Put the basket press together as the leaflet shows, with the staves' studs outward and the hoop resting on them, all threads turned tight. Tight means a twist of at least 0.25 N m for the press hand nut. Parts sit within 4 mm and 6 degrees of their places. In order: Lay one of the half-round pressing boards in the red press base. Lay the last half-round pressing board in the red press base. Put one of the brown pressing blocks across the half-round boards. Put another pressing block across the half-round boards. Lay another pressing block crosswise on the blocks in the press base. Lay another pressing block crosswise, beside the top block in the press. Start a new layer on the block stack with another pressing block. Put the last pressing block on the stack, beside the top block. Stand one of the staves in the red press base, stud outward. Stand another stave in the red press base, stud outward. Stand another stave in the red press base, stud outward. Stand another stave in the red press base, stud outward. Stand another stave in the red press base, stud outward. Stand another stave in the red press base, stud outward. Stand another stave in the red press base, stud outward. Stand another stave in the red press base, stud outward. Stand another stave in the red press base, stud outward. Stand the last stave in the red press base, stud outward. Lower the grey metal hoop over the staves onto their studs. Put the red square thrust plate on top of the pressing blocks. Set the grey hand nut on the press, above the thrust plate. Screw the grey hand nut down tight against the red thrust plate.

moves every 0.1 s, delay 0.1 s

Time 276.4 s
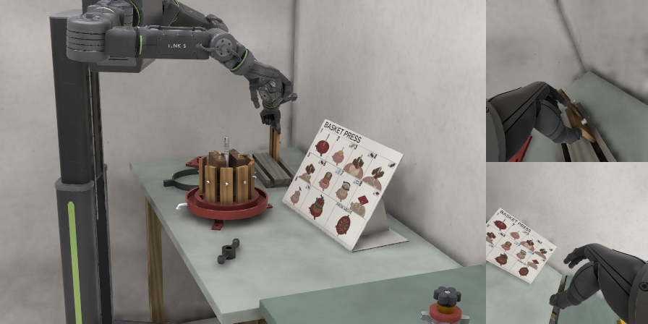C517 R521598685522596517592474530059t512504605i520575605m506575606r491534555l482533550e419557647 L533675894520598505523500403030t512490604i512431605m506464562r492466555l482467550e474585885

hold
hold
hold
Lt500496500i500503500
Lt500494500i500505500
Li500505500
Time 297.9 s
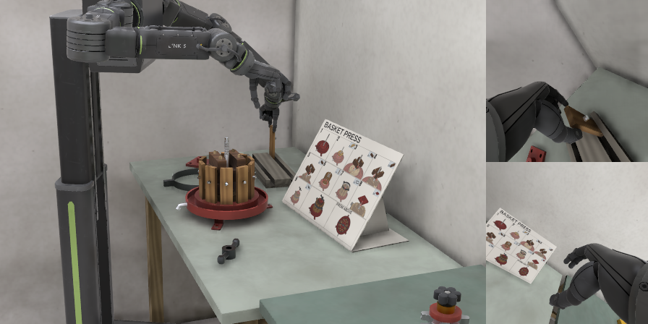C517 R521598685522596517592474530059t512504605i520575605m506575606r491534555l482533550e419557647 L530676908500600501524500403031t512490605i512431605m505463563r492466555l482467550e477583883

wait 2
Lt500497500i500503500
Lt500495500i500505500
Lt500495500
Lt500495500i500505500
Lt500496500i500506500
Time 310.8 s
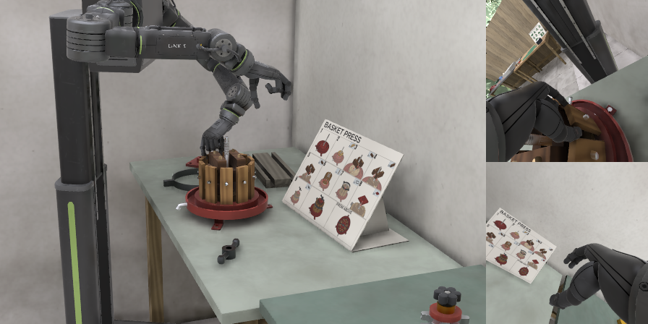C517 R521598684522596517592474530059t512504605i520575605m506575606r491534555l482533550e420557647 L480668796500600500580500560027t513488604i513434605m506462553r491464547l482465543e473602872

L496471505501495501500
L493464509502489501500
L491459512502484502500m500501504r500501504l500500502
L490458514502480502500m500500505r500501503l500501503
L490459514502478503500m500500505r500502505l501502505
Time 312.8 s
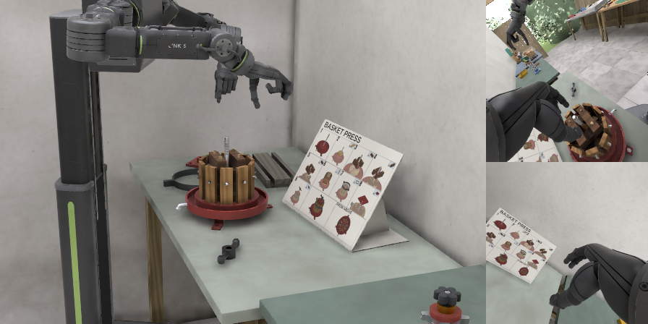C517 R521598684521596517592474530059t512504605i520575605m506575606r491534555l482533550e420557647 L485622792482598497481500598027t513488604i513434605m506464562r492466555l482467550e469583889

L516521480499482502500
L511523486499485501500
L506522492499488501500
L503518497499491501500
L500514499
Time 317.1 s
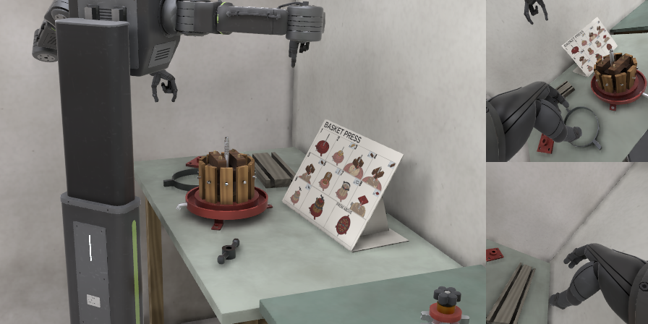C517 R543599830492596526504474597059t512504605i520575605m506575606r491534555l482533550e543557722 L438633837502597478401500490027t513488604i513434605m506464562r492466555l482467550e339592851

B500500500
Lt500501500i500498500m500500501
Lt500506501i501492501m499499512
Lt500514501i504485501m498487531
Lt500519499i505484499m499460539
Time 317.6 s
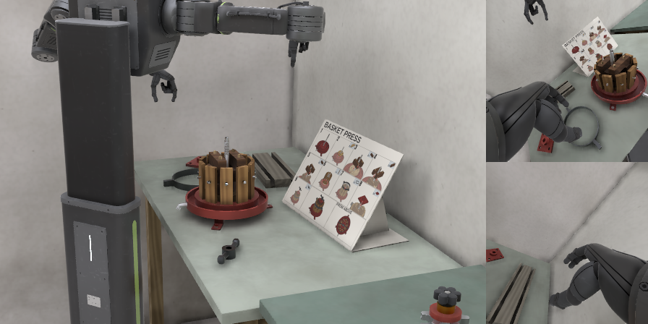C517 R542598830492596526503474597059t512504605i520575605m506575606r491534555l482533550e543557722 L438633837502597478401500489028t513489605i513433605m506464563r492466555l482467550e339592851

Lt500516498i505486498m501451528
Li504492498m502466510
Li502496499m501481501
hold
hold
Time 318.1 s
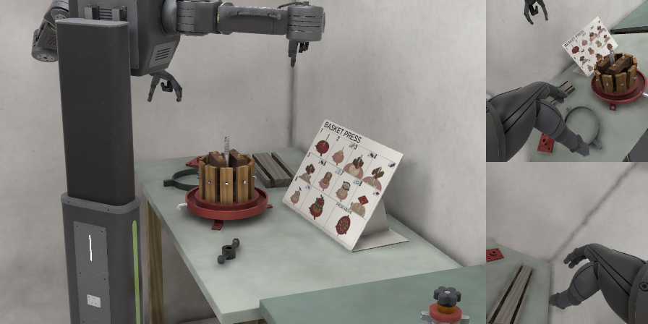C517 R542598830492596526503474597059t512504605i520575605m506575606r491534555l482533550e543557722 L438633837502597478401500489081t513510603i520411604m505415605r492466555l482467550e339592851

hold
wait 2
R498503503t500502500i499498500m500497500 L502503501500498500500t500493501i500506501m500503499
R496507507499499500500t500507500i499492500m500492500 L505506502499496500500t500487501i500511501m500508499
R494514515498498500500t500511500i500488500m500488500 L510512505499492500500t500485501i500514501m500512500
R492521522498496499500t500510500i500489500m500488500 L513518507498488499500t500488500i500512500m500513500
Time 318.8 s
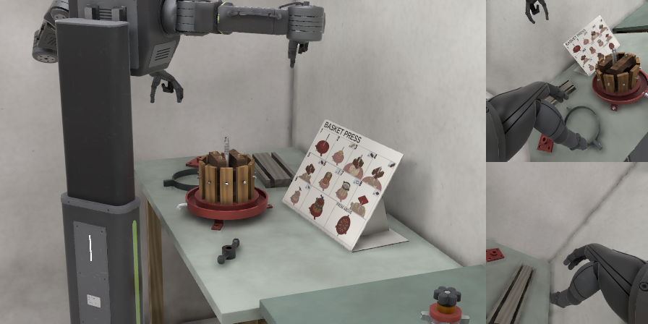C517 R542600832491596525503475597049t513508605i520570605m506569606r491534555l482533550e543557724 L439635837502597477401499487070t513501604i520420605m505416605r492466555l482467550e340593851

R487531529497494499500t500509500i500495500m500494500 L515524508498483499500t500487500i500511500m500513500
R483539534496492498500t500503500i500496500m500497500 L515528508497480499500t500486500i500511500m500512500
R479545536494491498500t500503500 L513530507497477498500t500493500i500511500m500512500
R476549536494490498500t500504499i500496499m499496499 L511531506497476498500t500496500i500505500m500505500
R473551533493489497500t500502500i500499500m500499500 L509531504497476498500t500497500i500504500m500505500
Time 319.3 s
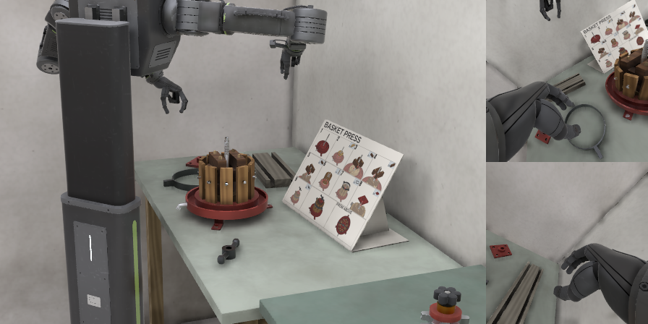C517 R536615844491598519493481598030t513518605i520560605m506560606r491534555l482533550e546560738 L446645841510596475407499462034t513484605i520438606m505436605r492466555l482467550e344601847

R470552530493489497500e498517553 L507531503497476498500t500498500m500501500
R468552527493489496500e494519552 L505531502497476497500t500493499i500505499m500504499r500500499l500500499
R467552525493489496500m500501500e491519550 L504530502498476497500t500499500i500501500m501500500r500499500l500500501
R465553522494489496500 L503530502498476497500i500499500m500501500r500500501l500500501
R464554519494489497500 L502530501498475497500r500500501
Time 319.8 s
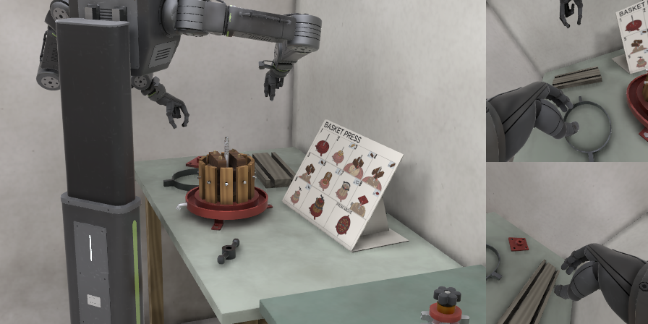C517 R524637856493600507477492597028t513519605i520560605m506560606r491534555l482533550e545568760 L449658843521595476426500433026t513479604i520442605m505439605r492466555l482467550e346612837

R463554515495490497500 L502530500498475497500
R462554512495492497500 L501531500498475497500
R462554509497494497500 L501532500498476497500
R461554506 L500533499499476496500
R461554503e476530524 L500534499499476496500e515518461
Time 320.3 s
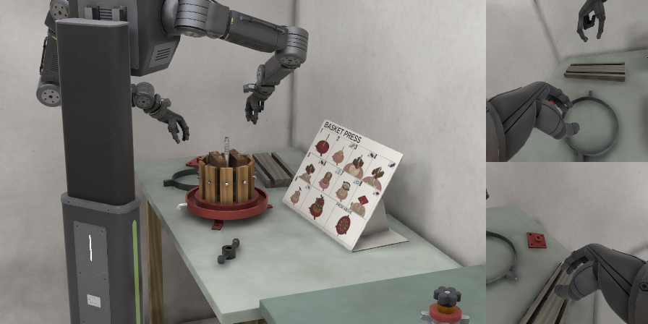C517 R509659862496600499465500594028t513519605i520560605m506560606r491534555l482533550e538579776 L451671843533593482453499412028t513481605i520440605m505440605r492466556l482467551e349622823

R460554500 L500535499499476496500e517517461
R462554497 L500535499500477497500e519515464
R463554495500500500500 L500534498500479497500
R468550494 L499531498500482498500
R474546494 L499527498500486498500
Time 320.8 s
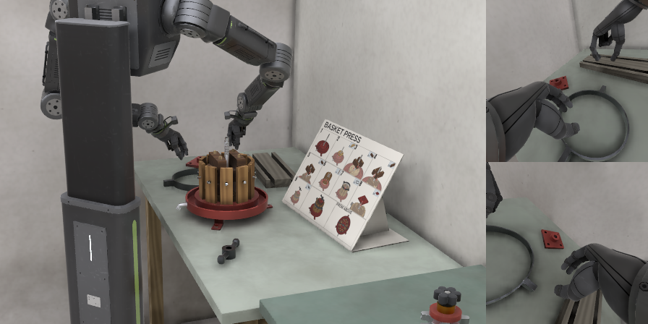C517 R494682862497600499464500593028t513519605i520560605m506560606r491534555l482533550e527593784 L451685844542591493483500401028t513481605i520440605m505440605r492466556l482467551e356629807

R483537495 L499522498500491499500
R490528496 L499517499
R496518498
R498512499 L500505499
L500501499
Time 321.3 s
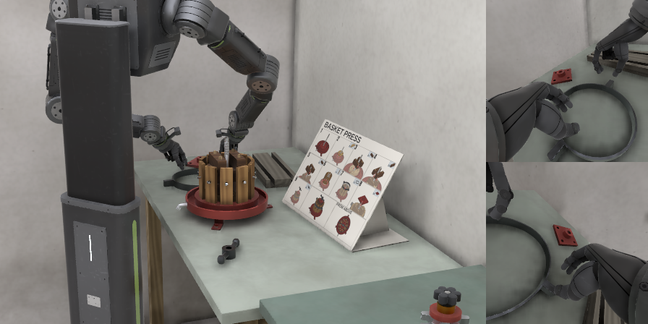C517 R488696860497600499464500593028t513519605i520560605m506560606r491534555l482533550e518602787 L451693843543590497494500400028t513481605i520440605m505440605r492466556l482467551e361631800

R499503499
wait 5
L500499500
hold
hold
R500502497
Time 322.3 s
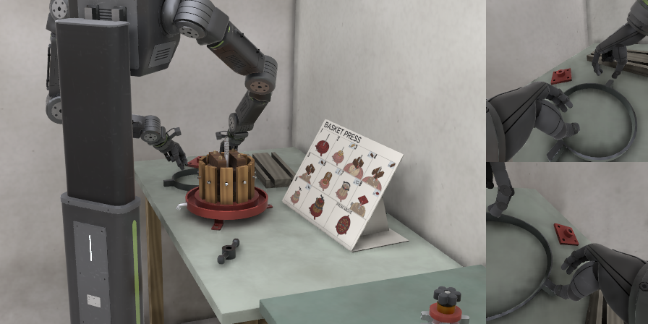C517 R488697860497600499464500593028t513519605i520560605m506560606r491534555l482533550e516603788 L451693844543590497494500400028t513481605i520440605m505440605r492466556l482467551e361631800

R501506496
R502510493
R503512493500501500500
R502510494
R501507497
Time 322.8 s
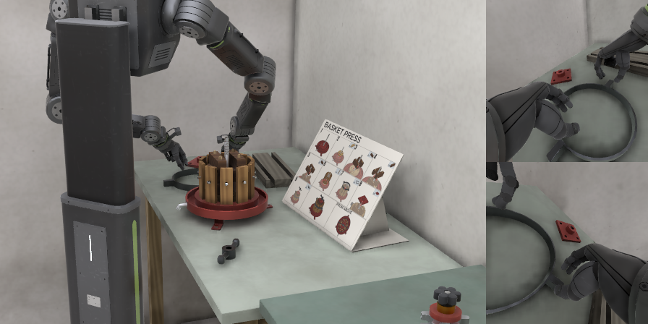C517 R489701859497600499464500593028t513519605i520560605m506560606r491534555l482533550e516604788 L451693844543590497494500400028t513481605i520440605m505440605r492466556l482467551e361631800

R500508498
R499511499e488510500
R499512499e486514497
R499511498e486515494
R500507498e491510496
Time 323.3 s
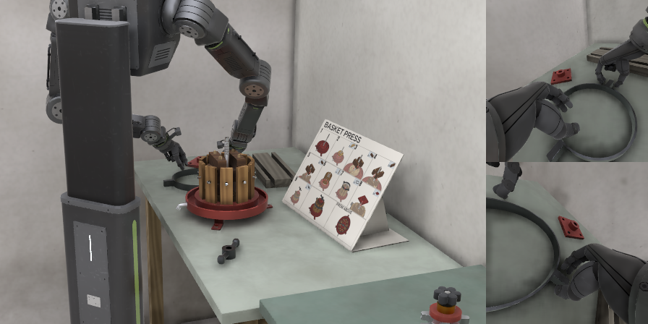C517 R489705858497600498465500594028t513519605i520560605m506560606r491534555l482533550e512606789 L451693844543590497494500400028t513481605i520440605m505440605r492466556l482467551e361631800

R499503499
hold
hold
hold
hold
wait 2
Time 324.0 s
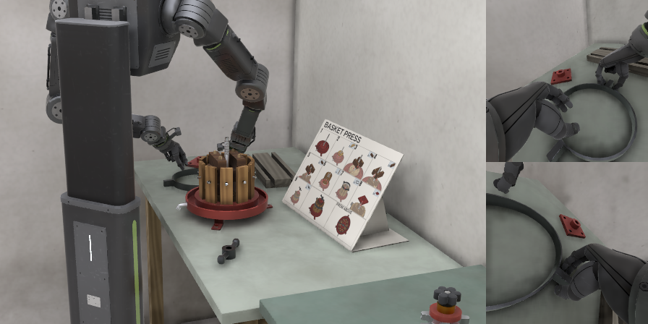C517 R490706858497600499465500594028t513519605i520560605m506560606r491534555l482533550e510609788 L451693844543590497494500400028t513481605i520440605m505440605r492466556l482467551e361631800

R500499498
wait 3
Rt500504500i500497500m500497500
Rt500506500i500494500m500494500
Rt500506500
Rt500505500i500494500m500494500
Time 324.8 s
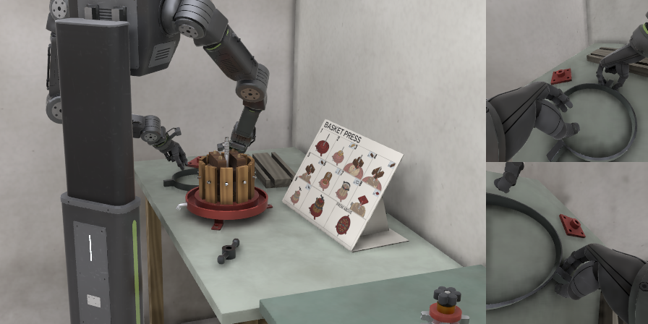C517 R490706858497600499465500594022t513522605i520557606m506557606r491534555l482533550e510609787 L451693844543590497494500400028t513481605i520440605m505440605r492466556l482467551e361631800

Rt500505500i500494500m500494500
Rt500505500i500494500m500494500
Rt500502499i500498499m500498499
Rt501510496i499495498m499496497r500500499l500500499
Rt502520493i498492497m499492496r500500497l500500498
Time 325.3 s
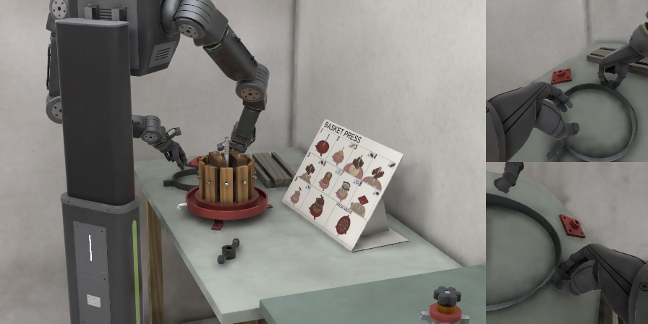C517 R490706858497600499465500594011t513526605i520550606m506550606r491534555l482533550e510609787 L451693844543590497494500400028t513481605i520440605m505440605r492466556l482467551e361631800

Rt503525490i498488496m499489495
R500498500l501500498
R504497501i498488495m500488495r500500498l501500498
R508496503500500499500r500500498
R515495504501501498500t502523490i497488495r500500498l500500498
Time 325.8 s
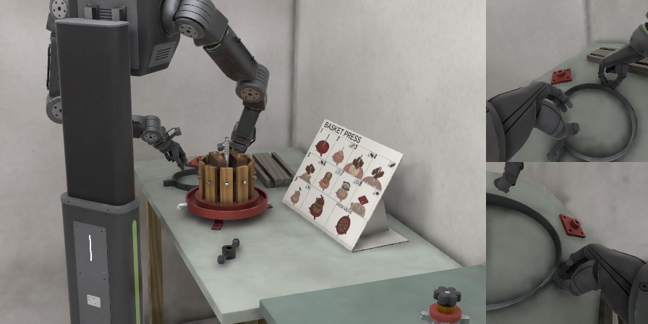C517 R490707858497600499465500594009t513529604i521550606m505550605r492534553l482533547e510609787 L451693844543590497494500400028t513481605i520440605m505440605r492466556l482467551e361631800

R520495503
R523495500501504498500r500500498l500500498
R523495495501506499500
R524496489500509498500
R522497483500510499500r500501498l500501499
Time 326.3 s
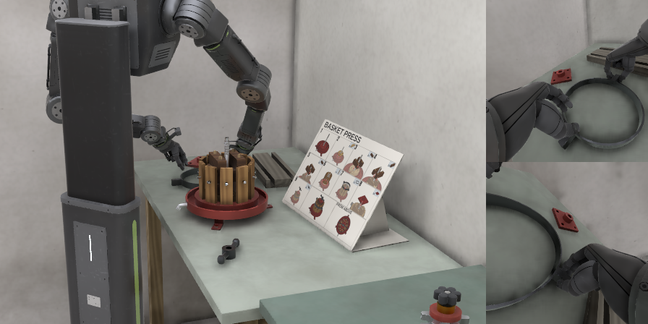C517 R498705859499600500468500595008t513529604i519550605m507550605r492534549l482533544e512609786 L451693844543590497494500400028t513481605i520440605m505440605r492466556l482467551e361631800

R519498479500512500500e518498480
R513499473500513501500e512516456
R512499469500516501500
R512498466500518500500
R510498467501517499500
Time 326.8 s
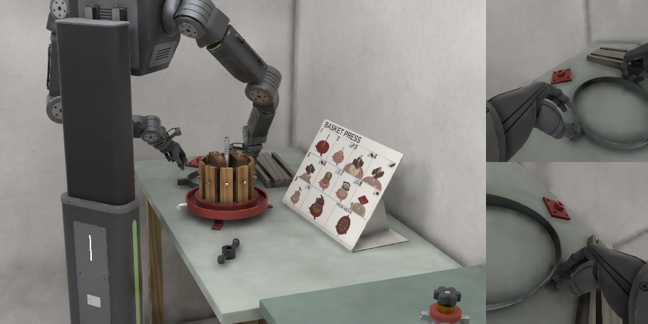C517 R504705852498600499482501598008t513529604i519550605m507550605r492535548l482534543e518610775 L451693844543590497494500400028t513481605i520440605m505440605r492466556l482467551e361631800

R506500471501515500500
R504502476501512500500
R502503482500509501500
R500502488500506501500
R499501493
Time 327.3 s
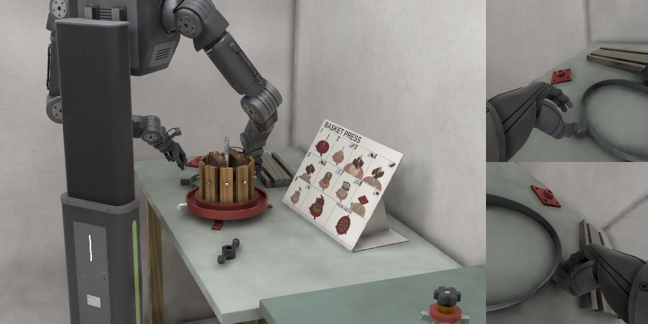C517 R508706839497600500504500600008t513529604i519550605m507550606r492535548l482534543e516617757 L451693844543590497494500400028t513481605i520440605m505440605r492466556l482467551e361631800

hold
R498499498500501500500
hold
hold
hold
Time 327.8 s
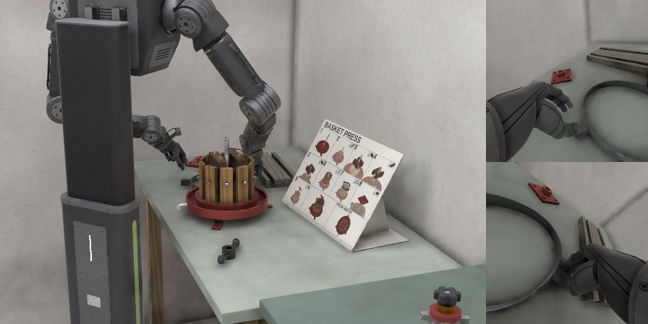C517 R508706837497600500508500600008t513529604i519550605m507550606r492535548l482534543e515618755 L451693844543590497494500400028t513481605i520440605m505440605r492466556l482467551e361631800

R499499500 L500503498
L501507497
L502514495500500499500
L503519494
L502518495
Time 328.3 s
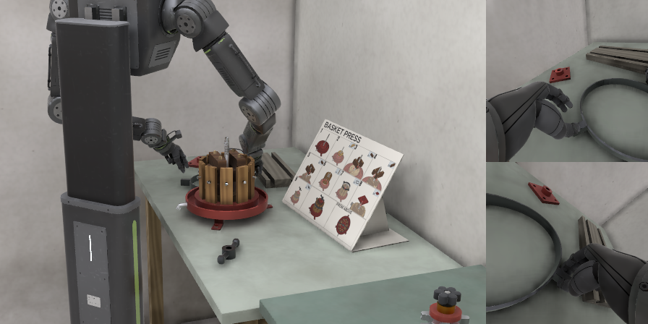C517 R508706838497600500508500600008t513529604i519550605m507550606r492535548l482534543e515618755 L452696843544590497494500400028t513481605i520440605m505440605r492466556l482467551e363631800

L501514497
L500515499
L499518500
Rt503523490i499489496m498488494r500501499l500501499 L498518500e508501502
L499513499
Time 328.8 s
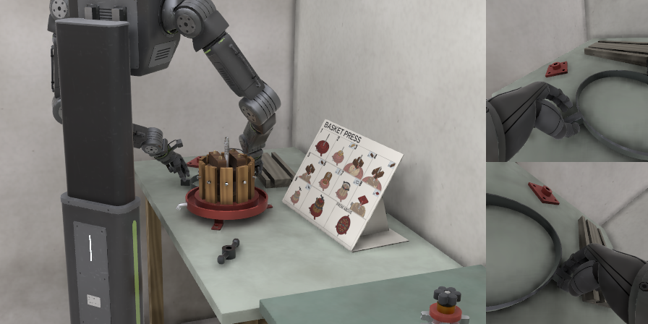C517 R508706838497600500508500600008t513529604i519550605m507550606r492535548l482534543e515618755 L453704842544590497494500400028t513481605i520440605m505440605r492466556l482467551e367632798

L499507499
hold
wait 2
Lt500497500i500503500m500502500
Lt500495500i500505500m500504500
Lt500495500i500505500m500504500
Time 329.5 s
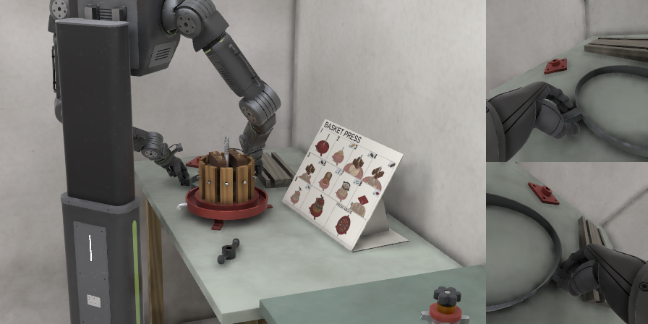C517 R508706838497600500508500600008t513529604i521550605m506550606r492536547l482535542e515618755 L453706842544590497494500400027t513480605i520441605m505440605r492466556l482467551e368632799

Lt500495500i500505500m500504500
Lt500496500i500505500m500504500
Lt500496500i500505500m500504500
Li500506500m500504500
Lt500501500i500501500m500504501
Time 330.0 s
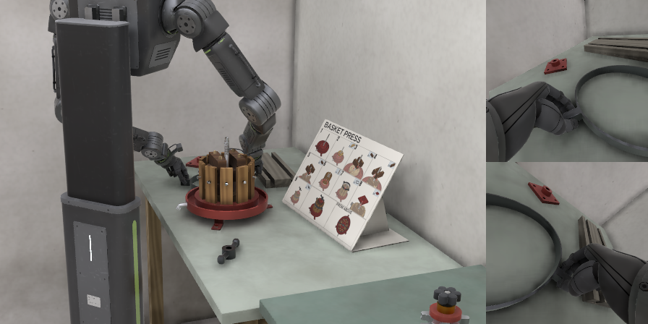C517 R508706838497600500508500600008t513529604i521550605m506550605r492536547l482535542e515618755 L453706842544590497494500400013t513474605i520449606m505447605r492466556l482467551e368632799

Lm500504500
Lm500505500
Lt500493499i500504499m500502499l500500499
Lt501484495i499508497m500505497r500500498l500500498
Lt502476491i498512496m500509495
Lt503475489i498512495m499511494r500500497l501500498
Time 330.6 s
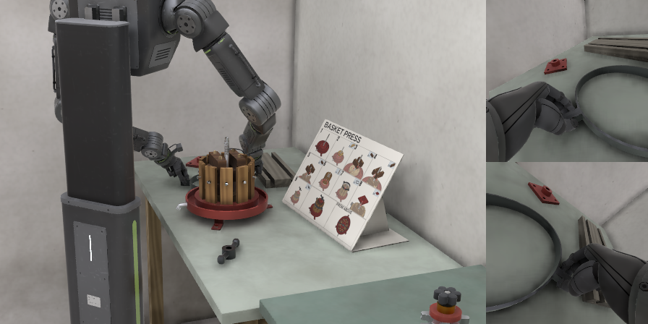C517 R508706838497600500508500600008t513529604i521550605m506550605r492536547l482535542e515618755 L453706842544590497494500400009t513473605i520451605m505451605r492466555l482467549e368632799

R499497500 Li497513495l501500498
R499493500 L499495500t502476490i497513495r500500498
R499487499 L499488500r500500498l500500498
R499478498500501500500 L499478501500501500500r500500498
R499468497500502500500 L500467502500503500500
R500455497500504500500 L501455506500505500500t503476490r500500498l500500498e480496515
